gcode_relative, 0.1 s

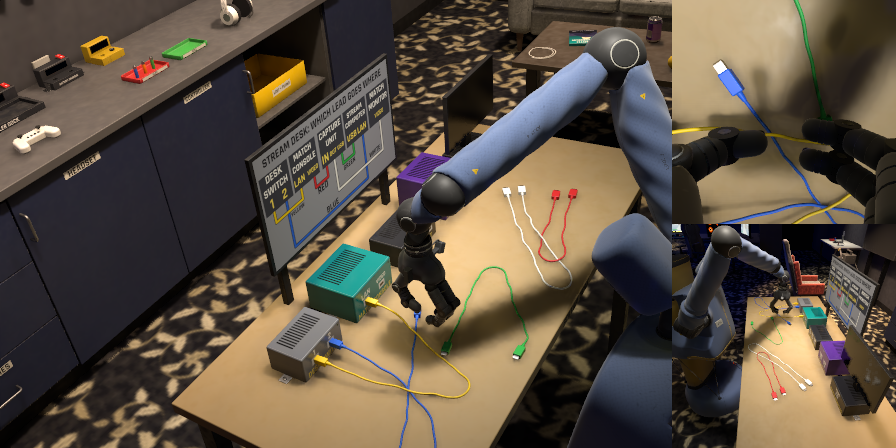R 541 137 865, -5 2 -100, -99 -14 5, 29, tips 0 -27 158, 15 25 160, -15 26 160. Base. Camera -437 959 2022, 69 -44 -57, -61 -78 -13

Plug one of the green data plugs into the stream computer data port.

G91 G1 X-10.8 Y-2.8 Z-3.9 A0.2 B0.5 C6.7 S29.1
